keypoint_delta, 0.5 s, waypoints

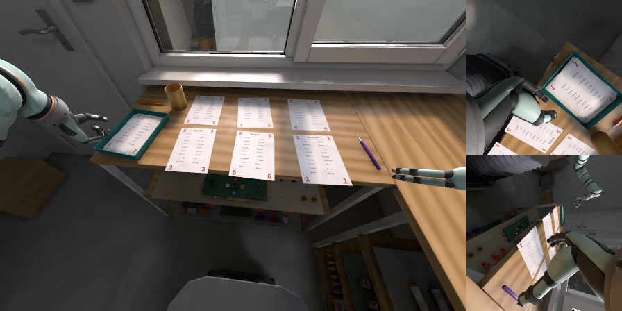R 419 323 170, 6 82 57, -99 0 10, 81, tips 13 -19 99, 17 98 99, 3 98 100. L -379 297 335, 23 53 82, 14 -85 51, 11, tips 13 -23 104, 13 -56 106, 5 -37 62. Base. Head 6 36. Camera 451, -3 80 60, 100 3 0

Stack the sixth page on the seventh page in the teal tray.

R500500500500500500500500500t500501501i500500500m500499500 L685541451490500500492493505t500500500i500500500m500500500 B500500500
